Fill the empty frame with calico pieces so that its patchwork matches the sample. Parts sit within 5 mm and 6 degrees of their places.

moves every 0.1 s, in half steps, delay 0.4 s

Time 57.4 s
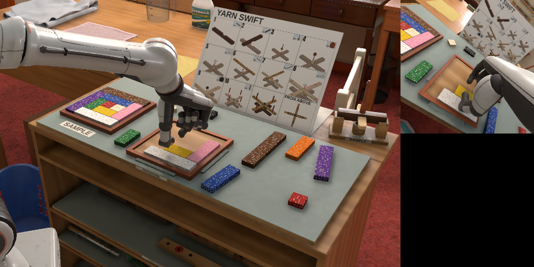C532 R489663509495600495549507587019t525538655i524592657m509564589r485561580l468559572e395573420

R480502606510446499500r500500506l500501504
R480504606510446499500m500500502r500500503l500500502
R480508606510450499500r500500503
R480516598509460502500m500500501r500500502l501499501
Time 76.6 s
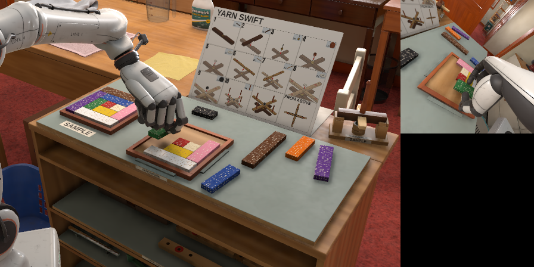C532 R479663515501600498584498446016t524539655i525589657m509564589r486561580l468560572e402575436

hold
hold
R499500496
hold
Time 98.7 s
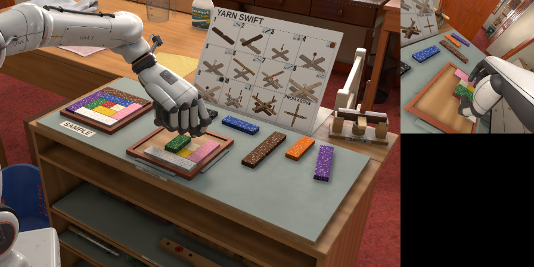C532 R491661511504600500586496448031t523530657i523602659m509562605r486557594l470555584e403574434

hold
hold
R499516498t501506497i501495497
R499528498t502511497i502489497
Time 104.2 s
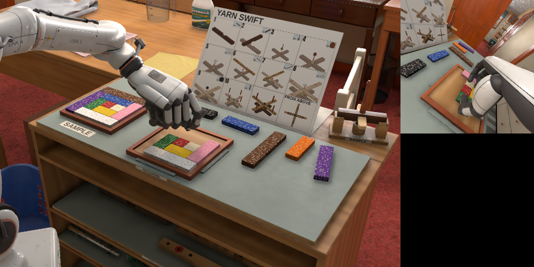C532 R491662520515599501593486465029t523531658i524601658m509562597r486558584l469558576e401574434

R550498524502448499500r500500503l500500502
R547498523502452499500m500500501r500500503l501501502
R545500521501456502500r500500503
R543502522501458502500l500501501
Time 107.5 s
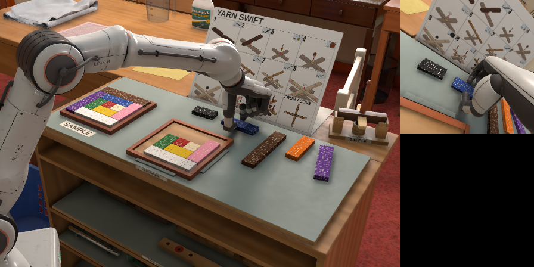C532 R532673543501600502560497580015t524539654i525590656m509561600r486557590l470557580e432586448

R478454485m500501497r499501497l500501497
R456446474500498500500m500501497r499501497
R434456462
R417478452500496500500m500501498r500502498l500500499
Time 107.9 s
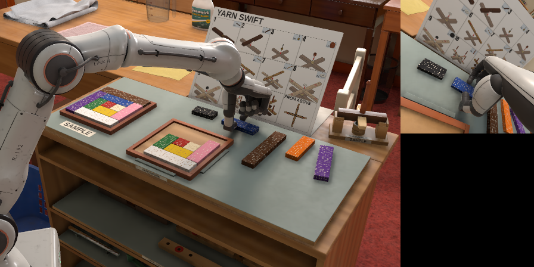C532 R532672543501600502560497580015t524540655i525590657m509562594r486558584l470558576e432586448

R408492450500494500500
R406498448498494501500
R410504449499496502500r499502499
R420508455499496502500
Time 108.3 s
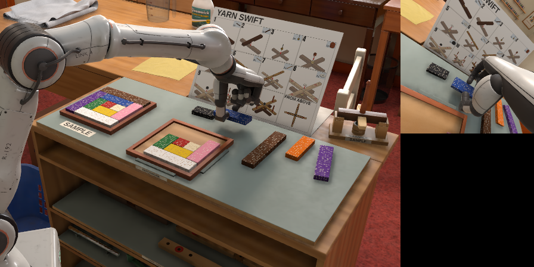C532 R524662538502600503560497580016t524540655i525590657m509563590r486558581l469559573e423580442

R439514464
R463518477
R482516488
R493510496
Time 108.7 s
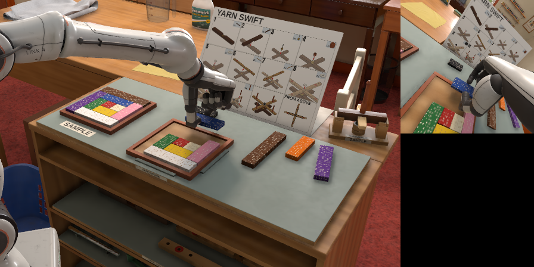C532 R504661527503600503557495582016t524540655i525590657m509564589r486560580l469559573e406574429

R498506499
hold
R499500496501498502500
R499500496
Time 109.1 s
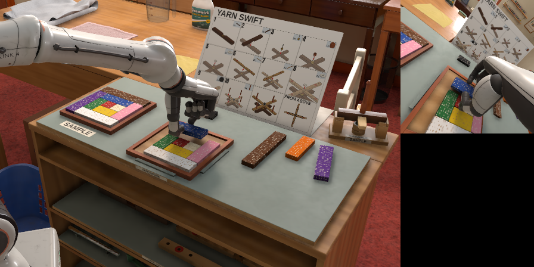C532 R495664522503600503556496583016t524540655i525590657m509564589r485561579l469559573e400573424

R499502496500500500500
hold
hold
hold
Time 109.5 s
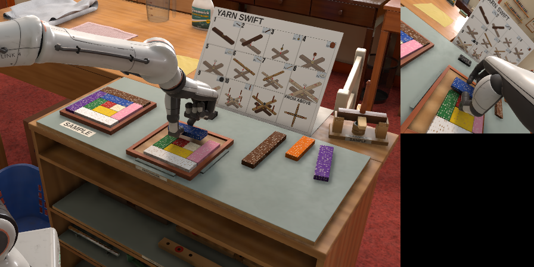C532 R495665523502600502556497583016t524540655i525590657m509564589r485561579l469559573e400573425

R501510498498502507500
R504518499493504512500
R504522499491502513500
R501516498492500508500
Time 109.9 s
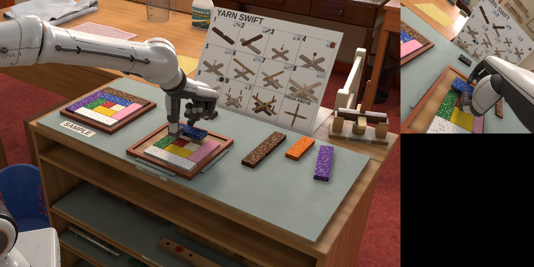C532 R495665522502600502556497583016t524540655i525590657m509564589r485561579l469559573e400573425

R502510491493500504500
R501504487494500502500
R501502489
R500502494
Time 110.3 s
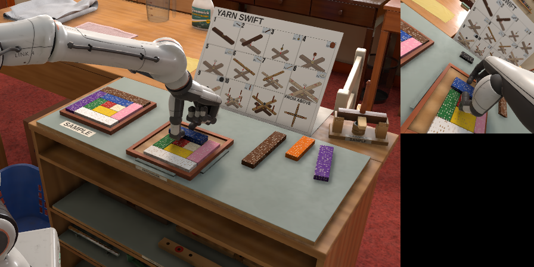C532 R495669523494600497557506582016t524540655i525590657m509564589r485561579l469559573e404574428

hold
hold
hold
hold
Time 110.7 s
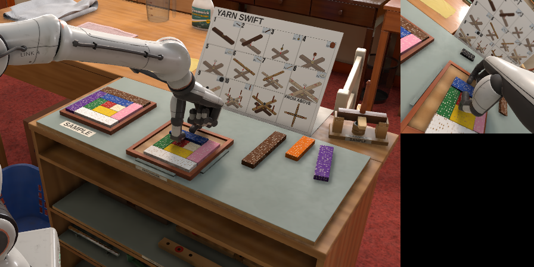C532 R496670521492600494557509582016t525540655i524590658m509564589r485561579l469559573e406574429

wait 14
Rt499508497i502490495
hold
hold
hold
hold
hold
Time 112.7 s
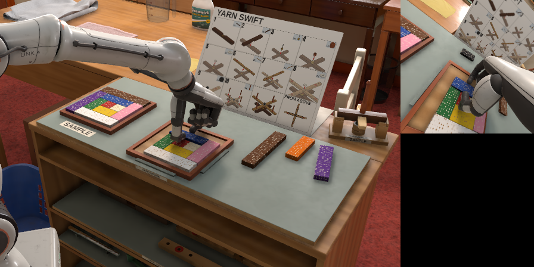C532 R496670521492600494557509582016t525540655i525590657m509564589r485561579l469559573e406574429

hold
hold
hold
hold
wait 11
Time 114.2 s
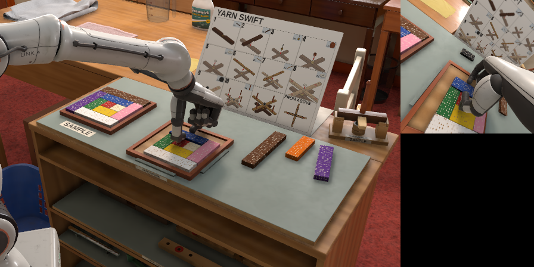C532 R496670521492600494557509582016t524540655i525590657m509564589r485561579l469559573e406574429

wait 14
Rt500505498i501494497
R497500497t500501500i500499500
Rt500499500i500501500
R497496497t500498500i500502500
R499486496t500497500i500503500
R505472497500502500500t500496500i500504500m500499502r500499501l500499501
R530466488502510499500t499492501i499509499m500499508r501496504l501497504
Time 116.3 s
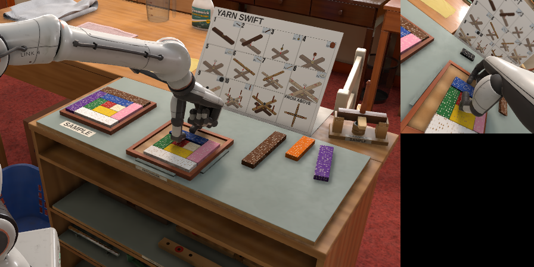C532 R496670521492600494557510582016t524540655i525590657m509564589r485561579l469559573e406574429

R558466478502520499500t498492504i498510502m500499508r501496506l502496505
R582476472502528499500t499495502i498507502m500500509r500498509l501498507
R594488471501534496500m500500508r500499506
R597498468501540496500m500499507l501499504
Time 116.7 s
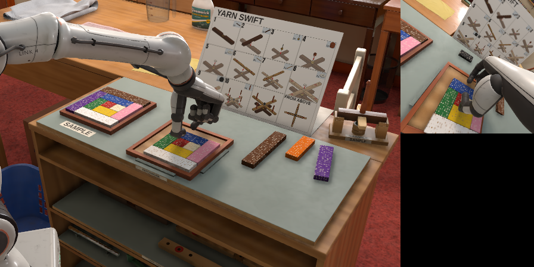C532 R497665521493600494558509581021t524537655i525594657m509563590r485560580l468558573e406574429

R597500468500544494500r500500503l501500502
R597500468500546492500r500500503l501500503
R599500468500550492500r500500503
R598502470500552492500r500500503l500500502
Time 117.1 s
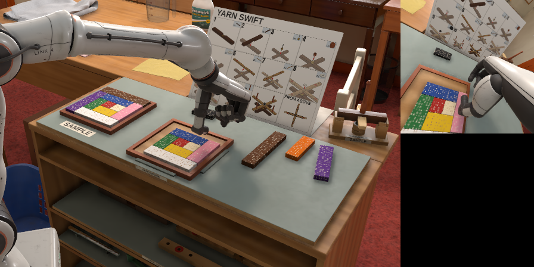C532 R516661516492600497575508565031t523530657i523603659m509562602r486557589l469556581e411575431

R598502470500550492500
R598500470499548490500
R600500470497548490500
R596504471496544493500
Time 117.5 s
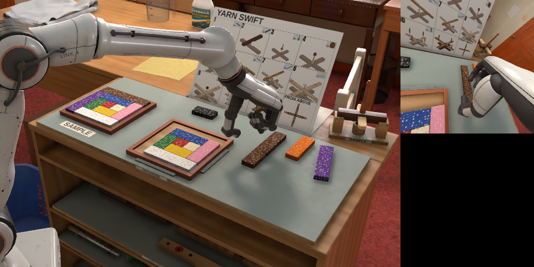C532 R538661510495600500594505534031t523530657i523603659m509562605r486557593l470555584e421578436

R598506470496542493500
R594514471498538492500
R582522474498530494500
R557532481497520497500
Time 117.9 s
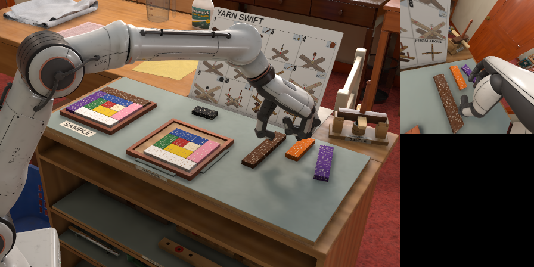C532 R560660504499600501600501499031t523530657i523603659m509562605r486557594l469555584e434585442

R528536489497510497500m500500501
R509526496499504496500
R499514496
hold
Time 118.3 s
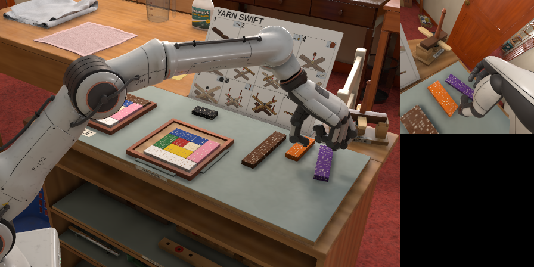C532 R580664498502600500596498473031t523530657i523603659m509562605r486557594l469555584e451600450

R497504497
hold
hold
hold
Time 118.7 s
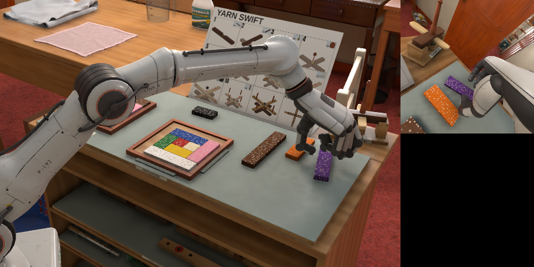C532 R583668498503600499595497470031t523530657i523603659m509562606r486557594l469555584e454604451

R495514497t501503497i501497497
R495528497500502500500t501509497i501492497
R497526497t501512498i501489498
R497514497i502489500
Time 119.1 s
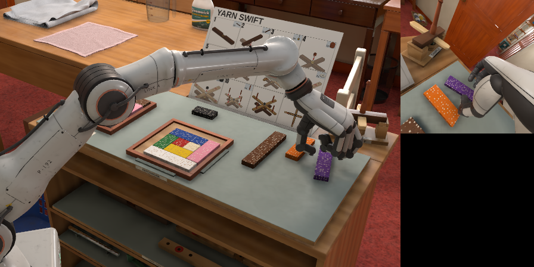C532 R583669498503600499595497470031t523530657i523603659m509562606r486557594l469555584e454604452

Rt501506500i501495500
Rt500496500i500499500
Rt500499499i500497498m500500498r500500499l501501499
Rm500500496r500500496l501501497
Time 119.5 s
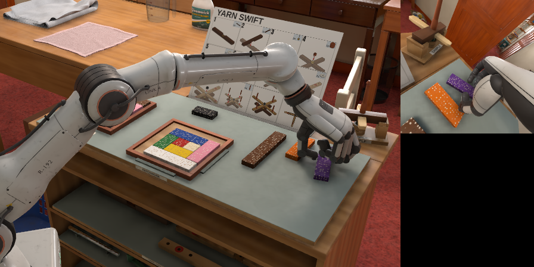C532 R583673498503600499595497469016t524540655i524594657m509562606r486557594l469555584e455605452

Rt500501499m500499495l501501496
Rt501504499i501496499m500500495r500500496
Rm500500496r500501496l500501497
Rm500501497
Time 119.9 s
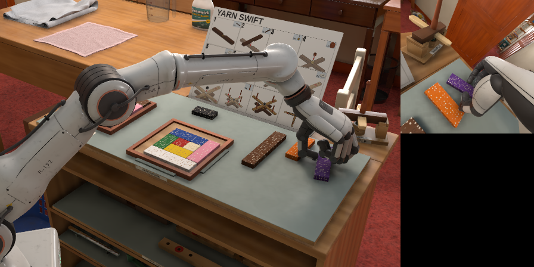C532 R583673498503600499595497469016t524539654i525591656m509562605r486557593l470556584e455605452

R497500495t500505499i500495499m500501497r500501497l500501497
R497488495i500494498m500501497r499501497
R493472498t500506498i501493498m500501496r499501497l500501497
R473454501t500508497i501493497m500501496r500501497
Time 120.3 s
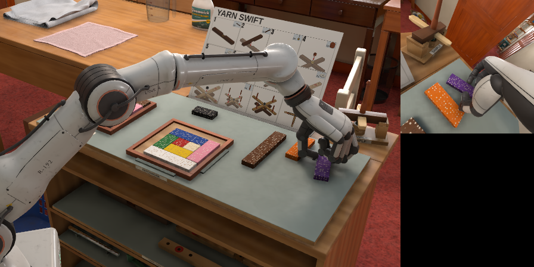C532 R583673498503600499595497469015t524540654i525590656m509561599r486557588l470557579e455605452

R448448507499502498500t501508497i502492497r500501497l500501497
R421458513499506498500t501509497m500500497r500501497
R405478517500506500500
R397492519501506502500m500501497r500502498l501501498
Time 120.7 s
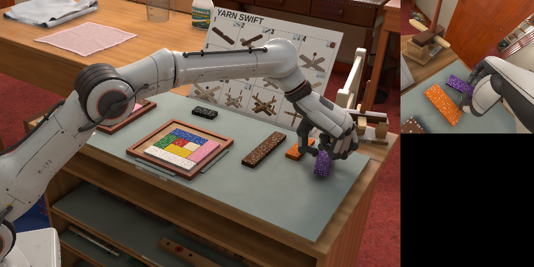C532 R582669498503600499595497469016t524539655i525590657m509563594r486558585l469558576e454604452

R397498519499508502500
R399500518499508502500
R398502521499508502500
R397502519499508502500r499501499
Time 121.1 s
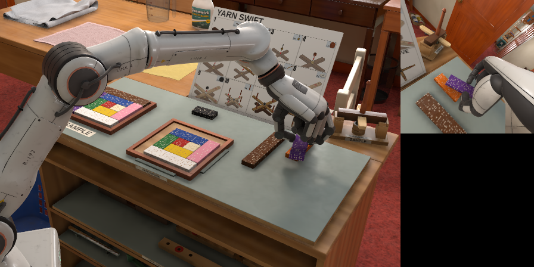C532 R565661502504600499594496466016t524540655i525590657m509563591r486559581l469559574e442593450

R396502521499508502500
R397502519499508504500
R397502519499508504500
R396502521499508502500
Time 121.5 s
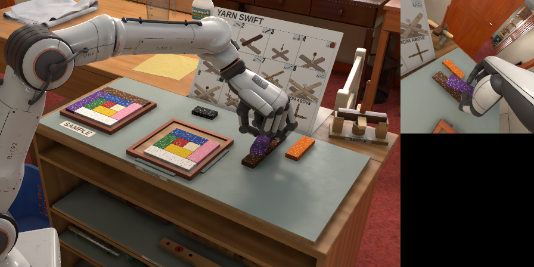C532 R542661507504600499592496460016t524540655i525590657m509564589r486561580l469560572e428584447

R394502522499508502500
R398502521501508504500
R398502521501508504500
R398502521499508504500
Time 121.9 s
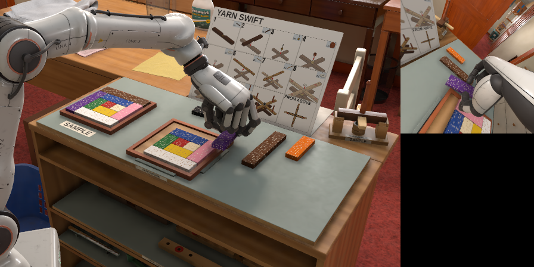C532 R520661511504600499589496455016t524540655i525590657m509564589r486561580l469560572e417579444

R396502521499506504500
R401504518499506502500
R409506518
R433514513499502504500
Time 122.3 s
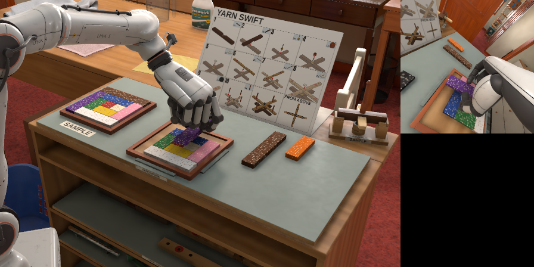C532 R497661516504600499586496449016t524540655i525590657m509564589r486561580l469560572e408576441

R458516507501502504500
R480516501
R492510500
R499506498
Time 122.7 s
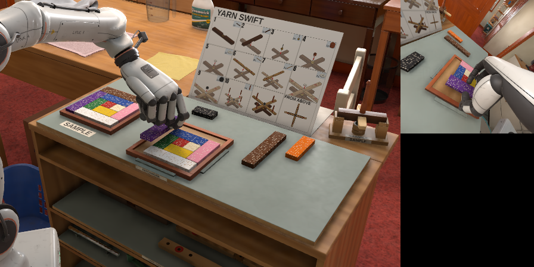C532 R477662521504600498584496446016t524540655i525590657m509564589r486561580l469560572e403575439

R499504496
hold
hold
R499500498
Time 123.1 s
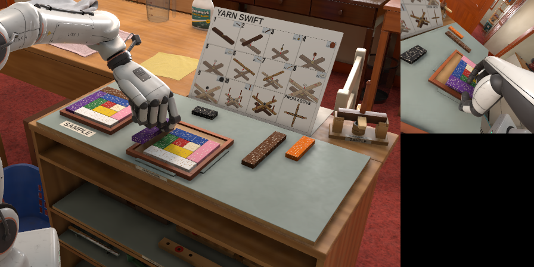C532 R474665522503600498584497445016t524540655i525590657m509564589r486561580l469560572e402575440

hold
hold
hold
R500502494505502497500
R500506494508504492500
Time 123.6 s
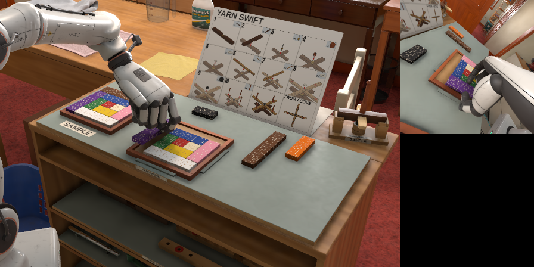C532 R474665522502600499584497445016t524540655i525590657m509564589r486561580l469560572e402575440

R498512494503504489500
R498516499497502488500
R501514496
R502508493497500497500
R502506493497500495500
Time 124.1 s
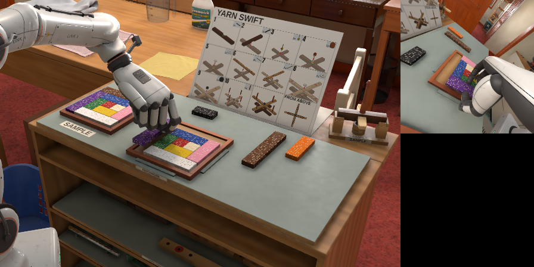C532 R474666521505600502583497444016t524540655i525590657m509564589r486561580l469560572e402575438

R497508497494500491500
R494508493494500491500
R496506491497500495500t502509497i500492497
R496504491
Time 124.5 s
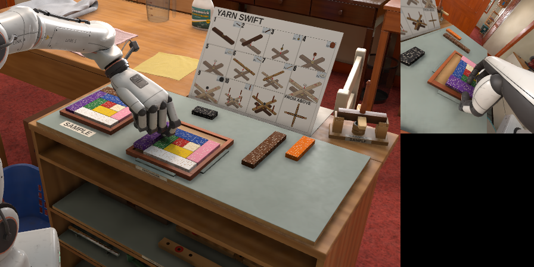C532 R475668521511599500582491443016t524540655i526590657m509564589r486561580l469560572e402575440

hold
R498504494500500500500
hold
hold
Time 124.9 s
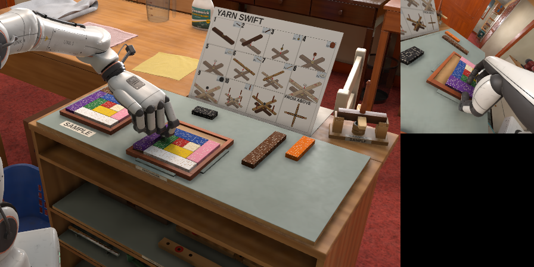C532 R475669520516599496581484444017t524539655i525589657m509564589r486561580l469560572e402576441

R499502496t501507497i501495498
R499502498t500503499i500498499
R499500498t500499500i500501500
R499496496t500498500
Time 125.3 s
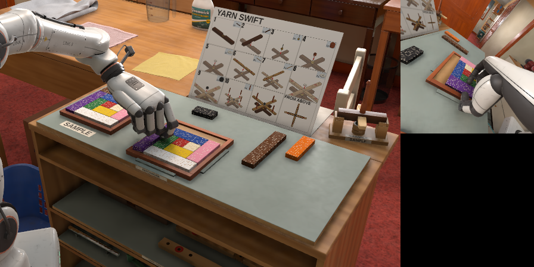C532 R474669520516599496581484444017t525539655i525589657m509564589r486561580l469560572e401576441

R499484496t500497500i500503500
R503472497t500497500i500504500m500500501r500500501l500500501
R533464493t499493500i499510500m500499507r500500504l499500504
R570466490501500504500t498492504i498511502m500499508r500497508l501497507
R596478487502500506500t498496502m500500508r500498505l501496508
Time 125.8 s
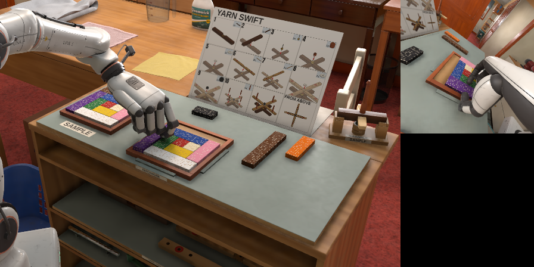C532 R475669520516599496581484444018t525537655i525590657m509564589r486561580l469560572e402576441

R604490485501500504500i499504502m499500508r500496506l501497506
R606496485501502504500m499499507r500498506l500500502
R610498486502502506500m500498506r500498505l501500503
R610500486503500505500m500499503r500500503
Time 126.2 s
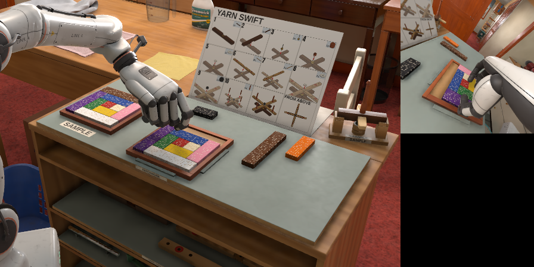C532 R485661519514599496582486444031t524530657i523601658m509563596r486559586l469558578e403576440

R608502484503500503500r500501502
R608502484503500503500l501500501
R608504486503500503500
R606510487501500502500
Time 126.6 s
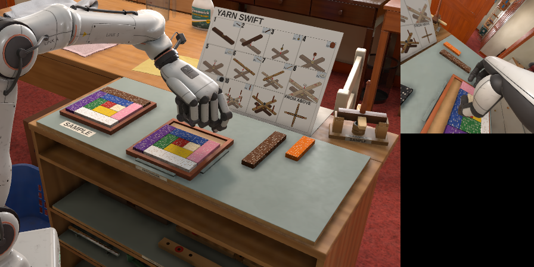C532 R509661517508600496582491443031t523530657i523603659m509562605r486556592l469556583e412579446

R598516487501500502500
R572528489
R542536493
R515528496503500497500
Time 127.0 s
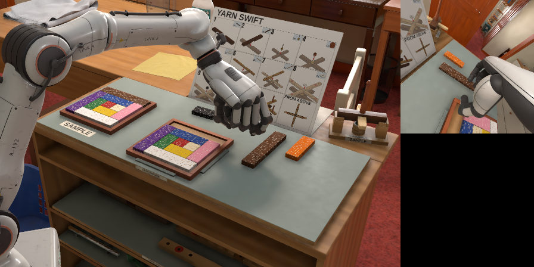C532 R533661514503600497582496443031t523530657i523603659m509562605r486557594l470556584e425585452

R503518497
hold
R498504499499500498500
hold
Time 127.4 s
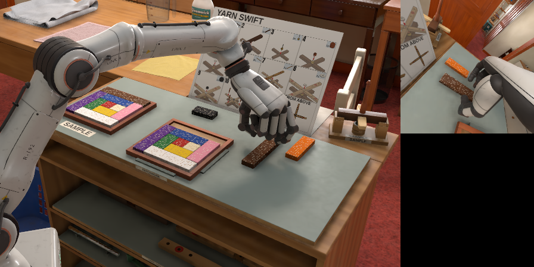C532 R547667513502600497582497443031t523530657i523603659m509562605r486557594l470556584e436593457

hold
hold
R497516495t501506497i501495497
R498528492t502511497i502489497
